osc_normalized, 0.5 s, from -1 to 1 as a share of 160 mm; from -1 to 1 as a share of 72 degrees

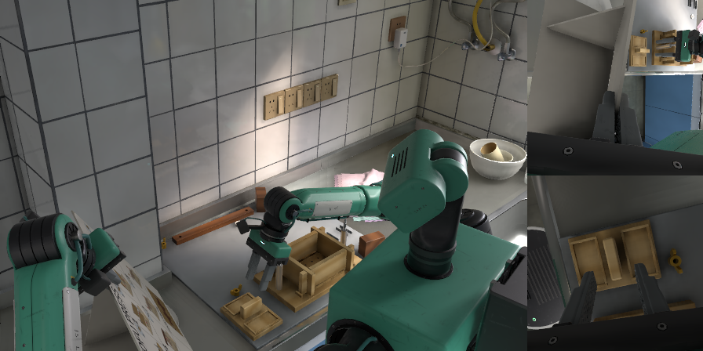R 501 -80 118, 8 35 -93, 97 -22 0, 42. L 441 365 430, 24 -57 -78, -31 -81 50, 3. Base. Camera -224 778 1048, 55 -67 -49, -77 -64 1

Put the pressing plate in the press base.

[0.007, 0.030, -0.127, -0.002, 0.002, 0.033, 0.23, 0.000, 0.000, 0.000, 0.000, 0.000, 0.000, 1.00, 0.000, 0.000, 0.000]
